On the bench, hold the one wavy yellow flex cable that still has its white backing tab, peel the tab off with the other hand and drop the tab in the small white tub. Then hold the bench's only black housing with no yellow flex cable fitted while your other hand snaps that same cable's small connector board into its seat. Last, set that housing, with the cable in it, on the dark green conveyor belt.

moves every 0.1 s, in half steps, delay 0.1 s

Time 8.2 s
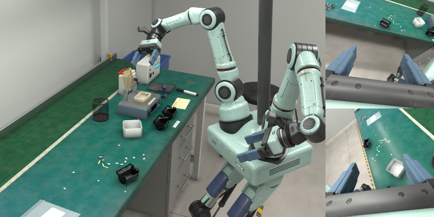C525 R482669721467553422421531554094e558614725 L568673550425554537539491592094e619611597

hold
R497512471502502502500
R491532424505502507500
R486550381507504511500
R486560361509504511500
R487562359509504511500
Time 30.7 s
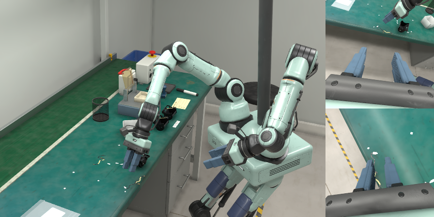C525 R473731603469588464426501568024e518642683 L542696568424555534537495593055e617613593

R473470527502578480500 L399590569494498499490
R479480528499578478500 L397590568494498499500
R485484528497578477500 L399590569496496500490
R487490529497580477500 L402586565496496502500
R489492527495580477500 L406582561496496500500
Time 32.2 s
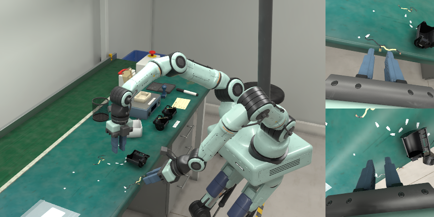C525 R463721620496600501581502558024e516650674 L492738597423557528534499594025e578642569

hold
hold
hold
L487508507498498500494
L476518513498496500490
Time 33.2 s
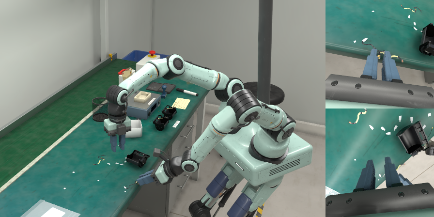C525 R463721621500600501588500548024e514653674 L485743600422557525532501595015e570646572

L485510506
L490506503
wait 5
L500504500
hold
L500504500500500500495
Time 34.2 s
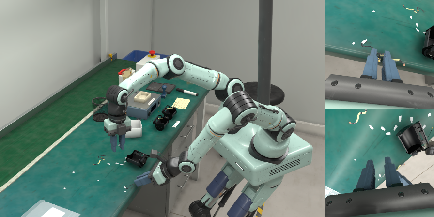C525 R463721621500600501588500548024e514653674 L483744601422557525531500595015e568648573

hold
hold
L498502500500500500497
hold
L498502500500500500497
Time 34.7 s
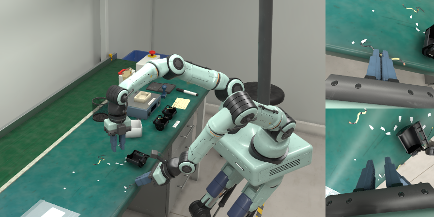C525 R463721621500600501588500548024e514653674 L484745601422557525531500595007e567648573

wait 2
L498500500500500500504e503502494
L498488500e508494497
L498470500e514482500
L498450500e524464505
L500436504e531456510
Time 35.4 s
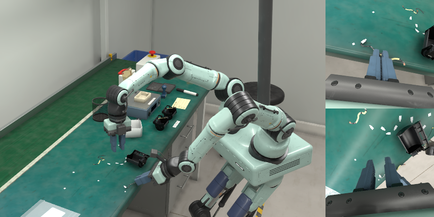C525 R463721621500600501588500548024e514653674 L483743601422557525531500595006e569647572

L496434516500504500500e529458512
L494440530500508500500e523466513
L488452549500512500500e509478513
L484466565500516500500e496488514
L483472575500518500500e488496515
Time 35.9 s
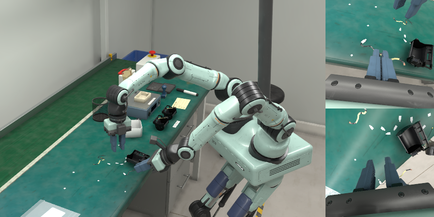C525 R463721621500600501588500548024e514653674 L482730605423557528534500594006e574639575

L483476575500518500500e486500514
L488484553
L495492528
L499498510500502500500
hold
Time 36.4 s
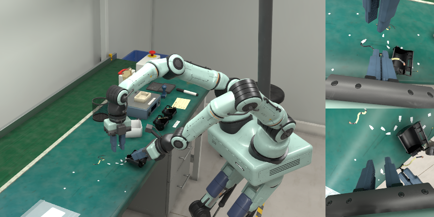C525 R463721621500600501588500548024e514653674 L479726618426557536544500590006e571639578

L500500500
hold
R502508496500500500495
R505524491
R508538485498500500496
R508542483
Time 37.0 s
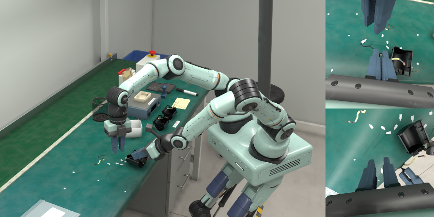C525 R464723620500600501588500548015e514653674 L479726618426557536544500590006e571639577

R508536483
R508528487
R505520491
hold
hold
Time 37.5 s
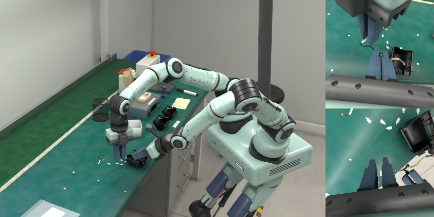C525 R465730617500600500588500548015e514656672 L479726618426557536544500590006e571639577

hold
R500500500500500500495
hold
R500500500500500500497
hold
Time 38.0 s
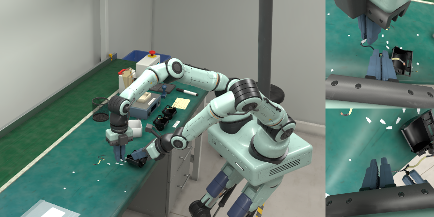C525 R465730617500600500588500548006e513656672 L479726618426557536544500590006e571639577

R500500500500500500497
hold
hold
R500494502500500500504
R498490502
R497484506
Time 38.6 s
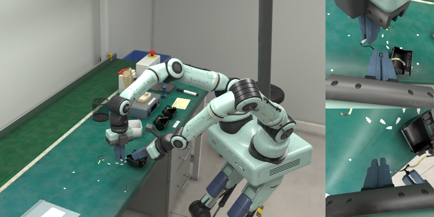C525 R465730617500600500588500548005e513656672 L479726618426557536544500590006e571639577

R497482506
R495476507
R495476509
R495480507
hold
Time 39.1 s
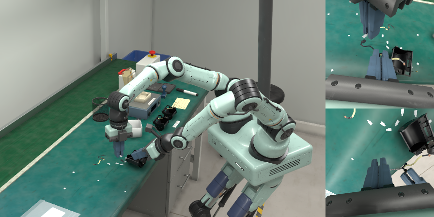C525 R464725618500600500588500548005e514654673 L479726618426557536544500590006e571639577

hold
hold
hold
R503480527
R507464557502498502500
R507464590505486509500
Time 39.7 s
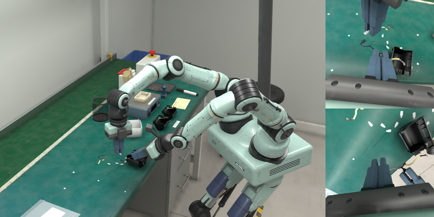C525 R464724620500600500588500548005e514653674 L479726618426557536544500590006e571639577

R509480606508470515500
R508498616512456520500
R508508622515450522500
R509514624515448524500
R509514626515448526500
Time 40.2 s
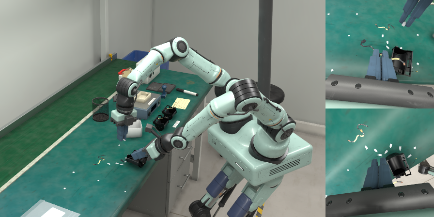C525 R465720641489599505575506566005e519638692 L479726618426557536544500590006e571639577

R509514624515448526500
R509514624517448524500
R510514622517448524500
R508514622515448524500
R510512622515448526500
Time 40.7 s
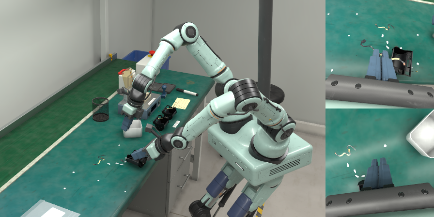C525 R467723668468594507544508590005e530626708 L479726618426557536544500590006e571639577

R510512620515448526500
R511512610515452524500
R508510600514456522500
R509508580510464515500
R506506549
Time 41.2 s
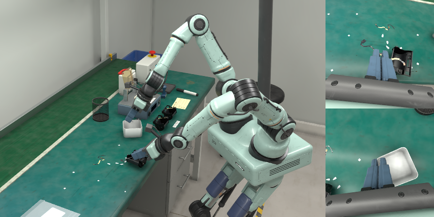C525 R469725692449586502507502600005e542619718 L479726618426557536544500590006e571639577

hold
hold
hold
hold
R498522500500498502500
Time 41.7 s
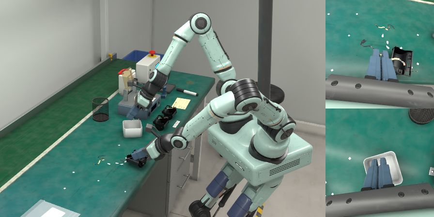C525 R469726698446584499498500600005e544619720 L479726618426557536544500590006e571639577

R498546500
R498566500
R498564500
R498546500
R500524500500500500515
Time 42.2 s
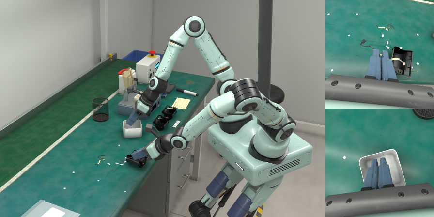C525 R469735699445584499497500600005e537623720 L479726618426557536544500590006e571639577

hold
hold
hold
hold
hold
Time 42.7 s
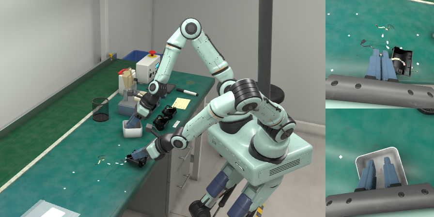C525 R469738699445584499497500600020e534625720 L479726618426557536544500590006e571639577

R500462500 L522502505500504500500
R500426500500500500510 L541502507500506500500
R501404490500490500500 L561504509500508500500
R505412474500476500527 L569504512500508500500
R502436466498466502500 L561504511500508500500
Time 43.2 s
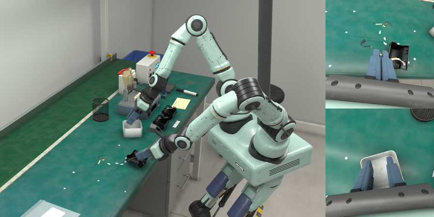C525 R469729698445584498496499600030e542620720 L485726619427557538546500589006e574637577

R500464468498466502500 L547504510
R501484472498470502500 L534502506500506500500
R503494474500472502500 L526502505
R503496474500472500500 L524502505502504500500
R503498474500472500500 L524502505
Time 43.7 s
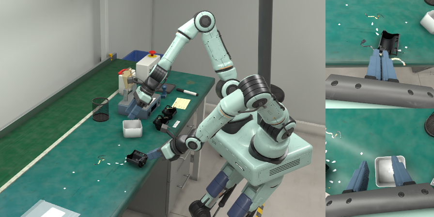C525 R470720692446583485474500597049e548617721 L495727621429557541550500587006e578634576

R501498476500474500518 L520502504500502500500
R501498476500474500500e495504509 L512500501500502500500e507500495
R501496478500476500500e498508514 L504500500e507504495
R503498478500476500500 Le511512495
R505486472498472502500
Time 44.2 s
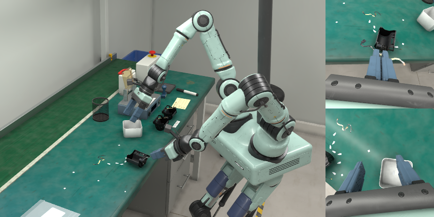C525 R470721688450583477458500591067e547617721 L498728621430557542552500586006e579634575

R503488472498472502500
R499498474498476502500
R501496474500472502519
R507496461498458502500e481536558
R509494445498440504500e469560587
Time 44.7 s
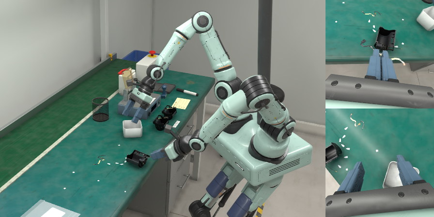C525 R471719682454582467442500581085e546619726 L498727622430557542552500586006e580634575

R510494433496426503500e453590609
R511494429496420503500e440614612
R512496431496420502500e429628592
R512500431496420502500e422630559
R514504431496420502500e419622524
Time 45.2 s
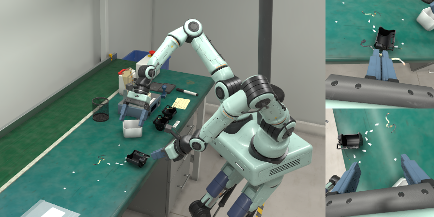C525 R473718669475581447409500542086e537637746 L498727622430557542552500586006e580634575

R516506431496418502500e416612496
R518508432496418500500
R518510434496418500500
R518514436496418498500
R520514438496418498500
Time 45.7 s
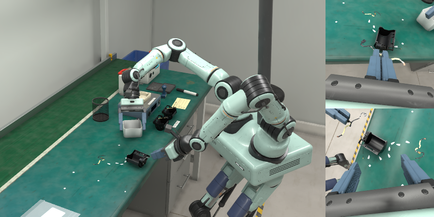C525 R476719655510579440401500484086e519661746 L498727622430557542552500586006e580634575

R517516440496418498500
R517518442498418498500
R515520445498418498500
R514524449498422498500
R510538463498444500500
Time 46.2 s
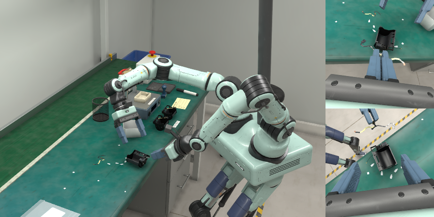C525 R480723642544577455428500430086e504676723 L498727622430557542552500586006e580634575

R507550477498468500500
R503542490
R500522496500496500500
hold
hold
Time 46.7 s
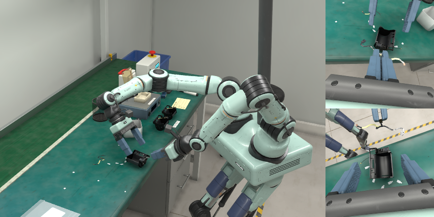C525 R481730637555577467449500414086e501683710 L498727622430557542552500586006e580634575

hold
R496516503500510500494
R493530505500516500500
R493542505500516500500
R496542503
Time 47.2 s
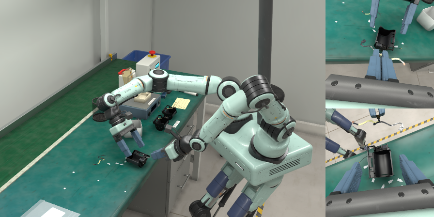C525 R480733637553577464444500417080e501684711 L499727622430557542552500586006e580634575

R498540502
R500536500
R500524500
hold
R500504500
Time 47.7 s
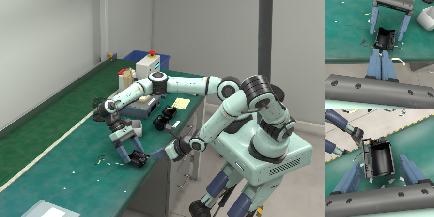C525 R480741638552577463442500418080e501688713 L498727622430557542552500586006e580634575

R500502500
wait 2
R500500500500500500495
hold
R500500500500500500495
R500500500500500500495
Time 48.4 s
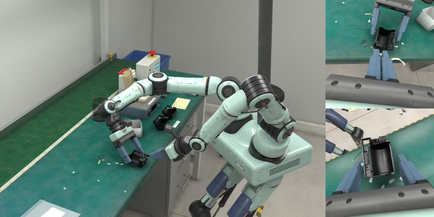C525 R480741638552577463442500418075e501688713 L498727622430557542552500586006e580634575

hold
R500500500500500500495
hold
R500500500500500500495
hold
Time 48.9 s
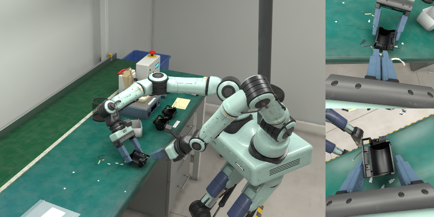C525 R480741638552577463442500418065e501688713 L498727622430557542552500586006e580634575

R500500500500500500495
hold
R500500500500500500495
hold
R500500500500500500495
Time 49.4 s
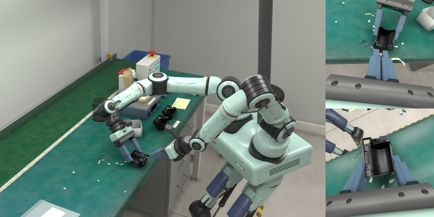C525 R480741638552577463442500418055e501688713 L498727622430557542552500586006e580634575

R500500500500500500504
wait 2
R500500500493500505500
R500502500487500509500
R500502500482500512500
R500502500480500512500 L500500502
R498504500482500512500 L494500503500506498500
R498504500482500512500 L490500501498512498500
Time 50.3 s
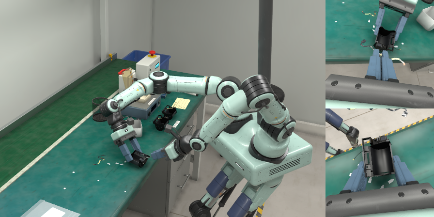C525 R480741638548576456443490419055e502689718 L499727622430557542552500586006e580634575

R498504498487500509500 L488500499
L492500497500506500500
hold
hold
hold
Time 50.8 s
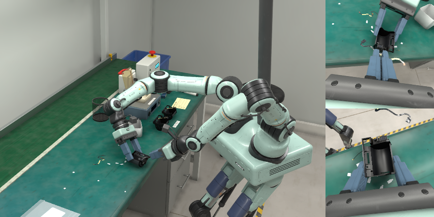C525 R480741638544575450443481420055e503690723 L497727622432558546556500583006e580637572

hold
R498504498506500497500
R498504498513500491500
R498502498518500488500
R498502498518500486500
R500502500513500490500
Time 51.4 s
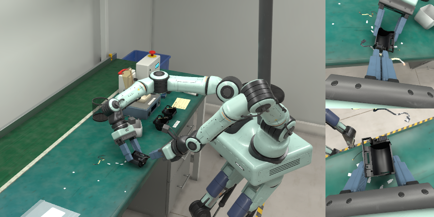C525 R480741638547576455443487419055e503689719 L497727622432558546556500583006e580637572

hold
hold
hold
L485502510500502500500
L467506520500504500500
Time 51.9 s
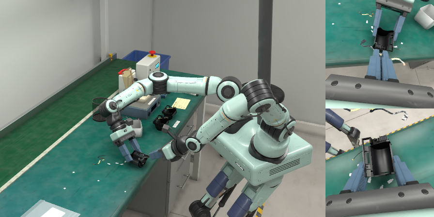C525 R480741637550576459442494419055e502689716 L497727622433558546556500583006e580637572

L454508529
L452508531500504502500
L456510527500504502500
L465514522
L478518512
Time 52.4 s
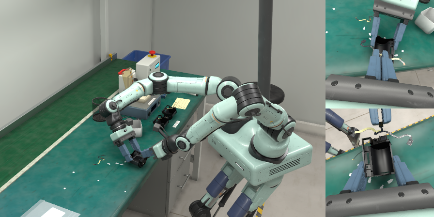C525 R480741637550576459442494419055e502689716 L488729627434557548559500581006e573641573

L489520507
L496514502
hold
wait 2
L500502500
L500504500
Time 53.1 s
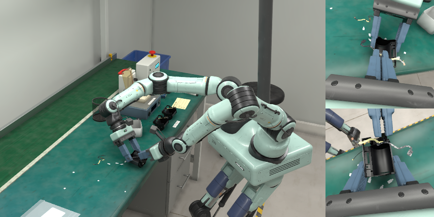C525 R480741637550576459442494419055e502689716 L486732629434557548559500581006e569644574

L500506500
L500508498
L500508500
L500508500
L500508500
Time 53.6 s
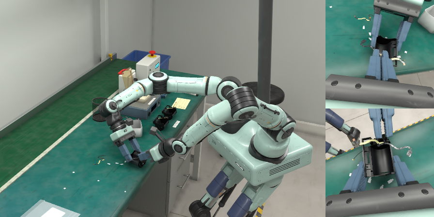C525 R480741637550576459442494419055e502689716 L486733629434557548559500581006e569644574

R500500500500500500500 L500500500
hold
hold
hold
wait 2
L500500500500500500510
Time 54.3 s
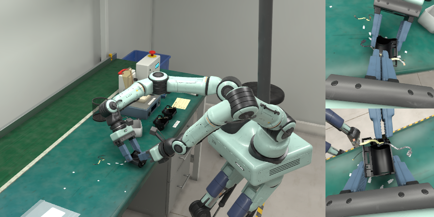C525 R480741637550576459442494419055e502689716 L486733628434557548559500581006e568644574

L500500500500502500504
hold
L500496500
L500490500
hold
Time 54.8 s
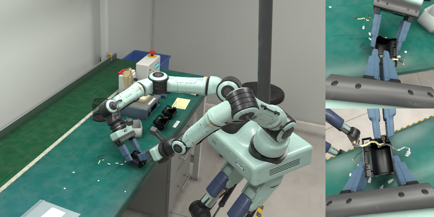C525 R480741637550576459442494419055e502689716 L486733628434557549560500580010e569645574

hold
L500498502
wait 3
L500500500500500500497
hold
L500500500500500500497
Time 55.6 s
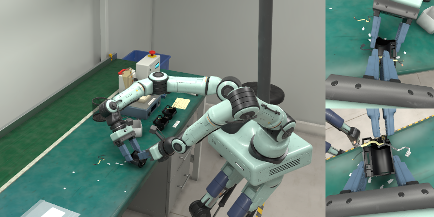C525 R480741637550576459442494419055e502689716 L486732629434557549560500580006e569644574

hold
hold
L500504500
L500508500
L500510500
L500512500
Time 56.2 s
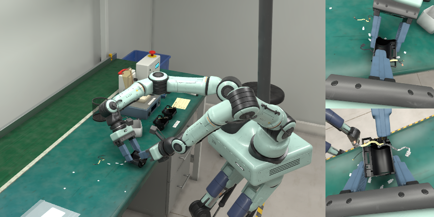C525 R480741637550576459442494419055e502689716 L486732629434557549560500580000e569644574

L500512498
L500512498
L500512498
L502516498
L500500498
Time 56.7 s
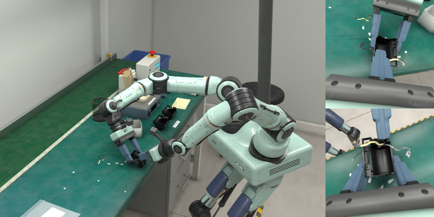C525 R480741637550576459442494419055e502689716 L486733629434556549560501580000e568645574

L502500498
hold
hold
hold
hold
L511484489
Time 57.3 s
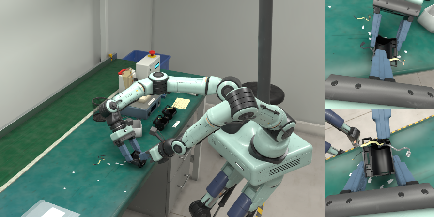C525 R480741637550576459442494419055e502689716 L486733629434557549560500580000e568645574

L520470480498500500510
L521462472498500498500
L516468468497500496500
L512474467
L510478465497500496500
